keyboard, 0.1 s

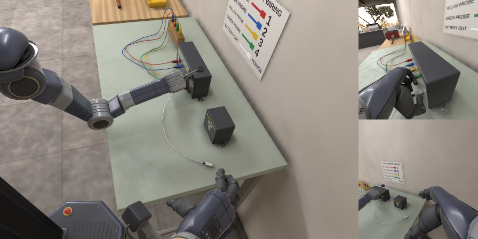R 67 450 188, -10 72 69, 87 -27 41, 96, tips 15 -12 123, 21 106 124, 4 106 125, -13 107 122, -28 104 102. L 93 737 796, 44 87 23, 29 10 -95, 16, tips 16 -26 107, 18 -68 108, 7 -44 67, -10 -41 58, -22 -40 53. Base. Camera 800, 5 78 63, 100 -7 0

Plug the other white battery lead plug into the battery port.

L> a1 r8 s17 e1 index -1 1 0 middle 0 0 1
